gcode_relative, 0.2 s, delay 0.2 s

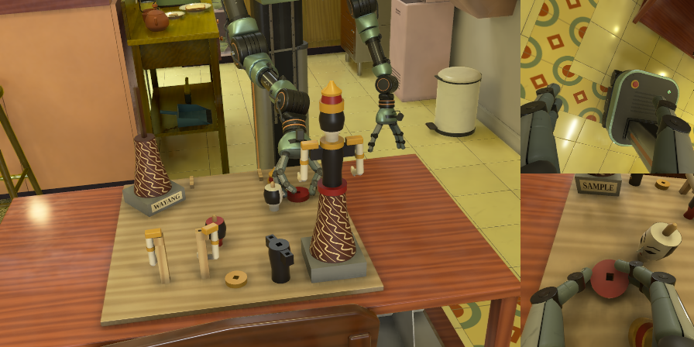R 734 -258 853, 70 -21 -68, -19 -98 12, 40, tips 0 -30 145, 12 18 144, -12 36 147. L 107 339 578, 29 -13 -95, 16 -97 19, 126, tips 0 75 145, 12 -74 147, -12 -74 147. Base. Camera 1926 -716 1571, -85 26 -46, 32 95 -6

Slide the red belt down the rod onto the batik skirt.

T1 G91 G1 X-11.1 Y-15.6 Z31.8 A-0.2 B-0.4 C3.7 S24.9
T1 M100 (thumb) 0.0 -1.3 0.5
